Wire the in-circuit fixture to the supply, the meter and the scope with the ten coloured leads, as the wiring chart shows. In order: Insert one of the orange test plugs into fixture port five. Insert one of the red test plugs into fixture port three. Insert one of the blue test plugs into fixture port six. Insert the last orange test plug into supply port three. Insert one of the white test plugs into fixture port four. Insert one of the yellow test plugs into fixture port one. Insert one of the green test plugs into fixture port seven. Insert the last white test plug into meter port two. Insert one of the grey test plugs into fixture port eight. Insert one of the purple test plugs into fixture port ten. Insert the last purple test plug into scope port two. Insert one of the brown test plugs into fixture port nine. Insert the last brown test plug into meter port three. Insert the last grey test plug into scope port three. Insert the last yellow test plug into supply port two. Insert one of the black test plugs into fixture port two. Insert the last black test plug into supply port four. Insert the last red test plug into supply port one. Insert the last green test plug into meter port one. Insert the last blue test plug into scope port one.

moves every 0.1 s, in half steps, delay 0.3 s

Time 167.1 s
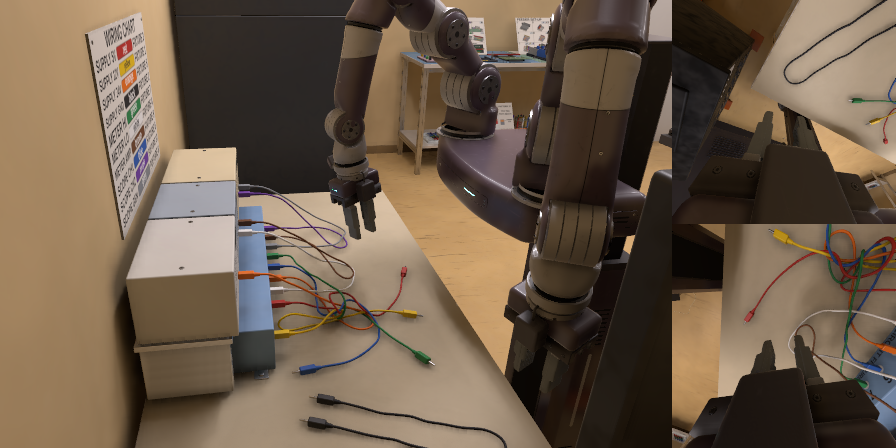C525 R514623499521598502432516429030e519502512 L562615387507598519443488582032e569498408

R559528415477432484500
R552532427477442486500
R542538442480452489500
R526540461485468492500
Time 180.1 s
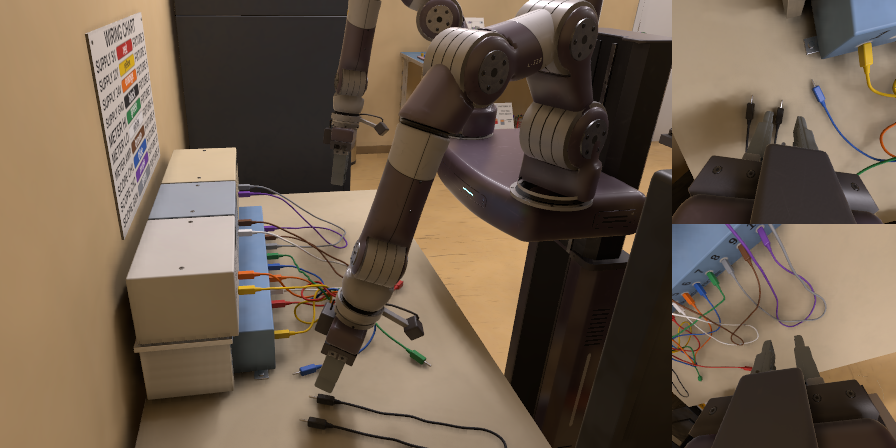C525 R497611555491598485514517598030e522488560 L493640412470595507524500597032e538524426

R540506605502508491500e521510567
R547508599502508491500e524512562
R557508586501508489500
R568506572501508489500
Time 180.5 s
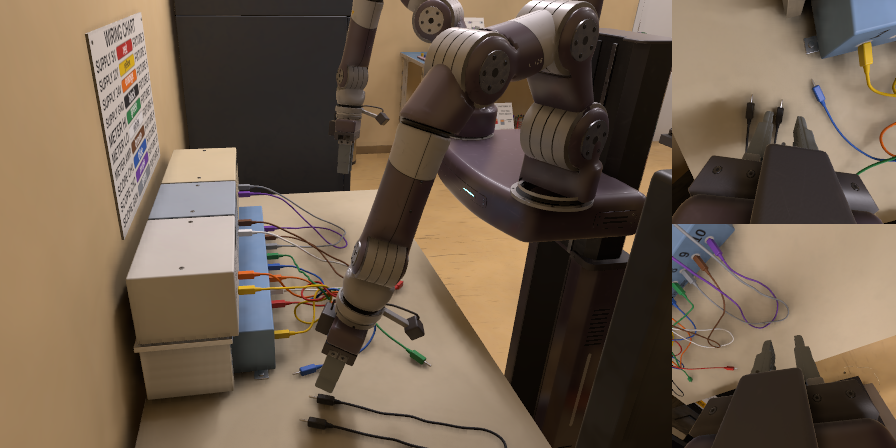C525 R503612577496598483520517596030e525490575 L493640412470595507524500597032e538524426

R583504560502508491500
R596506546502508491500e545500541
R602506538501508489500
R603506533501506489500e594536459
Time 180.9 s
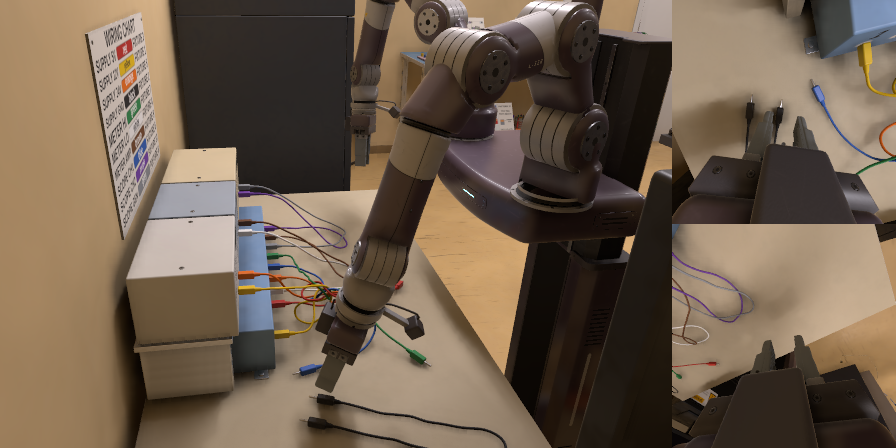C525 R514614591500598482526517595030e530492584 L493640412470595507524500597032e538524426

R591506528501504487500e591540441
R597510520501504483500e584546437
R602510521e575540450
R607512526501504481500e577540455
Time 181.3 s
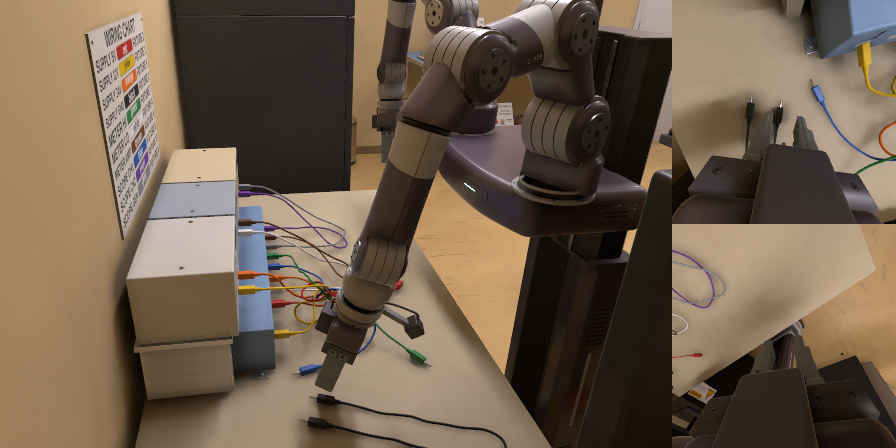C525 R532614599500598481531518593030e542491592 L493640413470595507524500597032e537524425

R611514527e577540457
Re579540457
Re579540457
Re579540457
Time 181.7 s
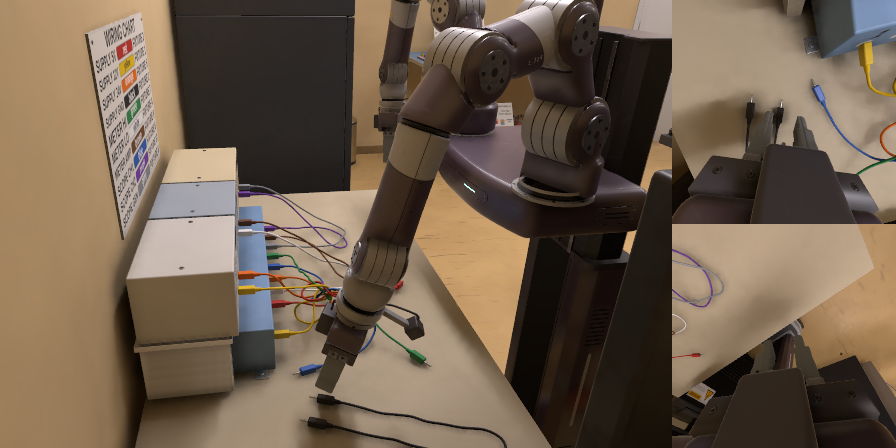C525 R531614598501598482531517593030e542491592 L493640412470595507524500597032e538524425

Re579540457
Re579540457
Re579540457
Re579540457
Re579540457
Re579540457
Re579540457
R502498499500500500500
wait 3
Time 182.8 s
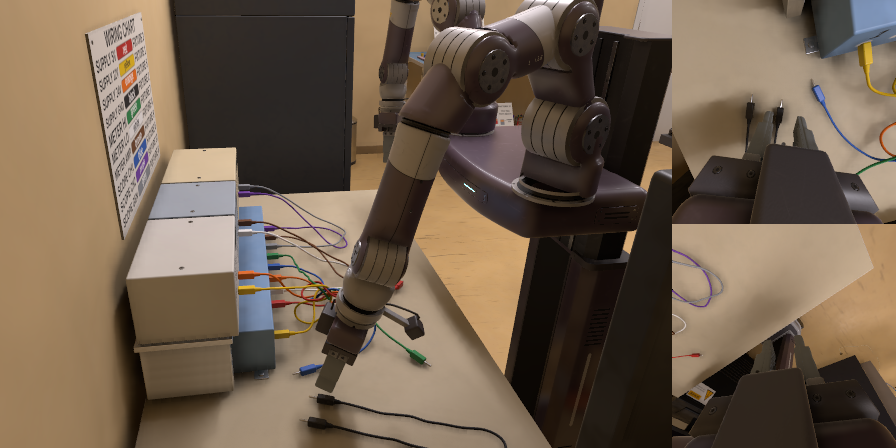C525 R532614599501598482531517593030e542491592 L493640412470595507524500597032e538524425

hold
L501518498500498500491
L501536496500496500500
L501536498
L502526499
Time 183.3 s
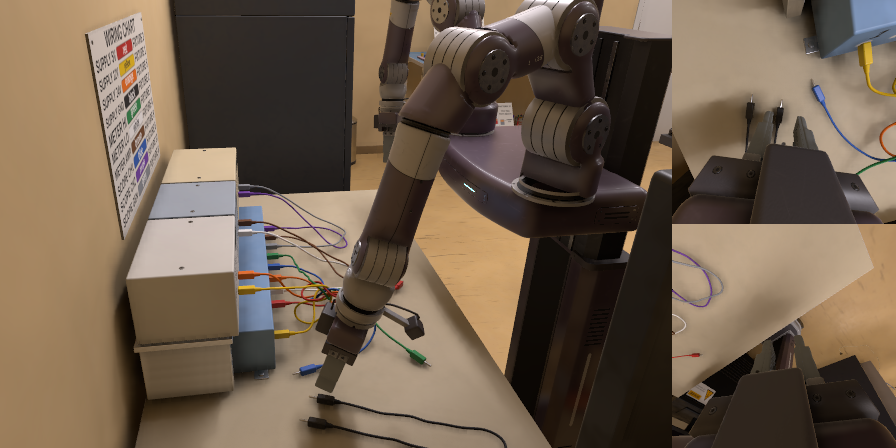C525 R532614599501598482531517593030e542491592 L493642412470595507523500597031e537525425

L502516499
L502514499
L502510499
L502506499
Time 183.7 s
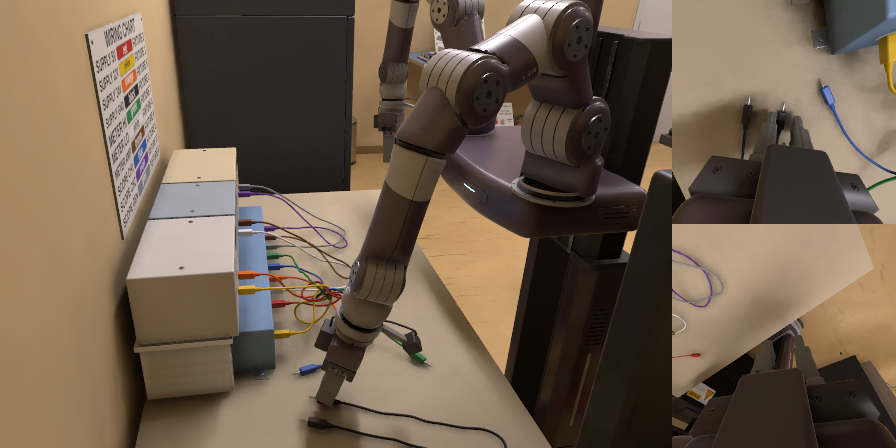C525 R531614598501598482531517593030e542491592 L493648412470595507522500598023e536530425

L500502500
hold
hold
L502498499500500500477
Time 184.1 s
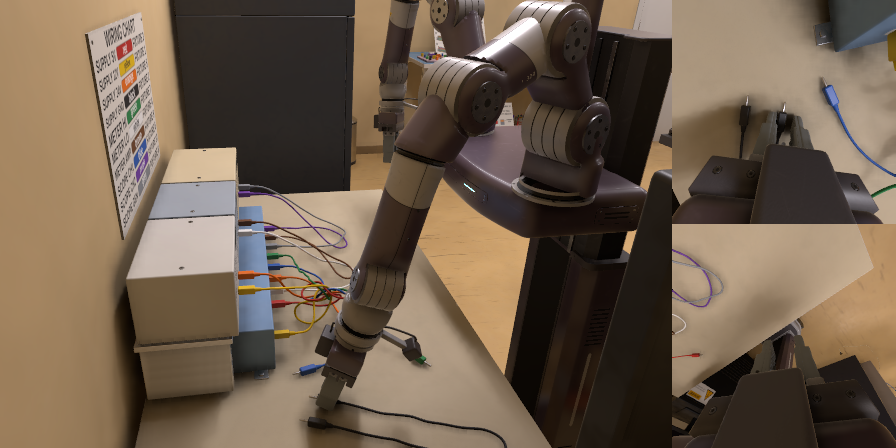C525 R532614599501598482531517593030e542491592 L493650412470595507522500598023e536533425

hold
hold
hold
hold
hold
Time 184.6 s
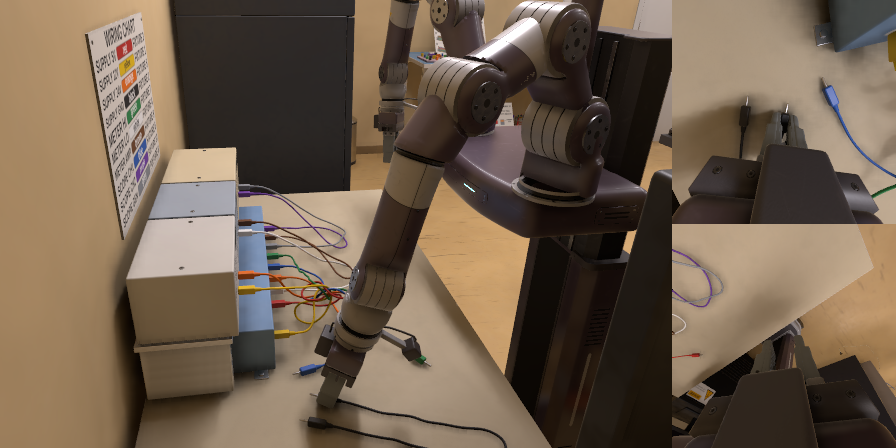C525 R532614599501598482531517593030e542491592 L493650412470595507522500598011e536533425

hold
L502500499
L503500497
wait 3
L502492499
L502482499
L501466502
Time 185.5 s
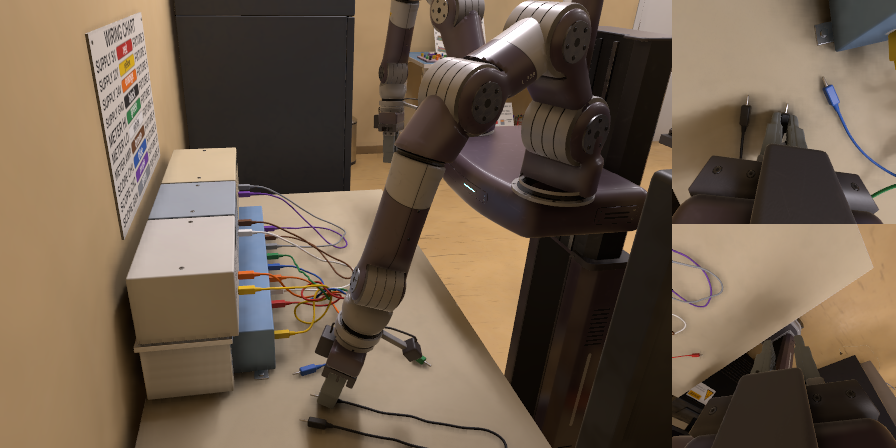C525 R532614599501598482531517593030e542491592 L493650412470595507522500598011e536533424

L498454507500498500500
L494448523500492500500
L488448539502486499500
L477458558501478498500
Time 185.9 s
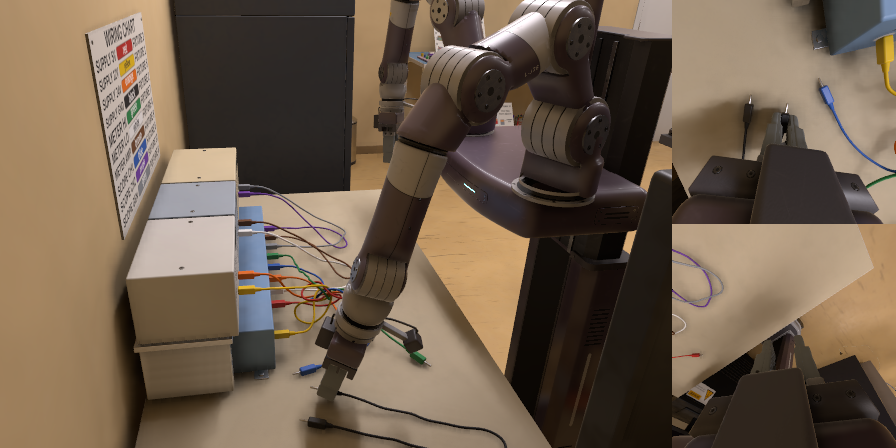C525 R531614598501598482531517593030e542491592 L493645412470595506522500598011e537529425

L471470575501474498500
L469482581499472498500
L469490581500472500500
L473500574500474500500
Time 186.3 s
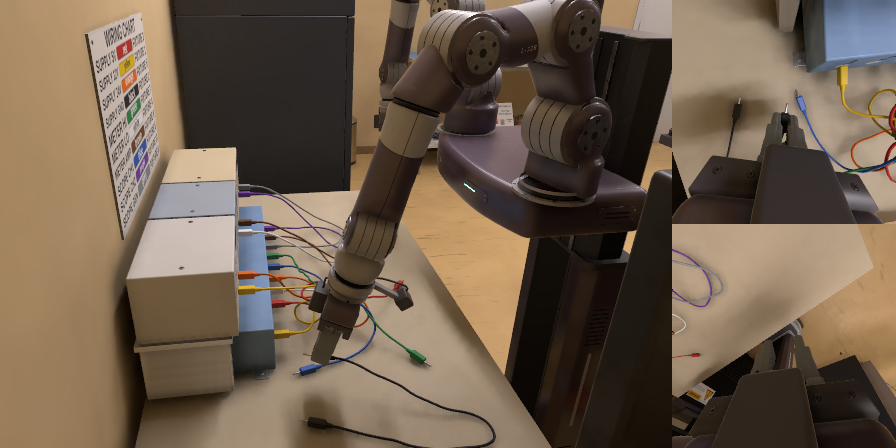C525 R532614599501598482531517593030e542491592 L488634424470595502506500600011e534517435

L475506567502480501500
L481510559502486501500
L484514552501492502500
L487516543500496500500
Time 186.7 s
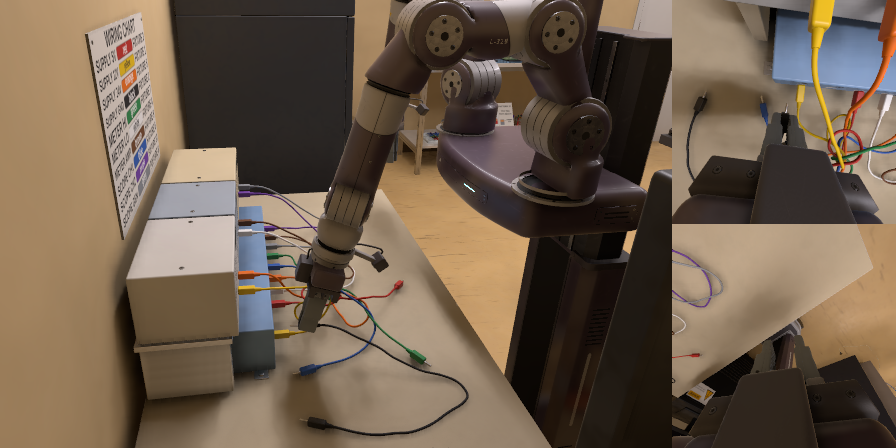C525 R531614599501598482531517593030e542491592 L482634441471596496487500599011e527516448

L491520536
L493518525
L497516518
L499512513
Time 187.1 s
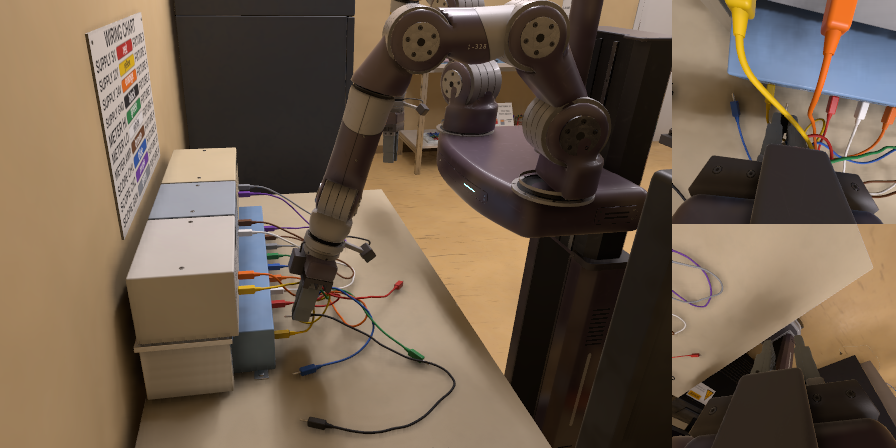C525 R531614599501598482531517593030e542491592 L479638451472596494482501598011e523520455

L502508508
hold
hold
L502498499
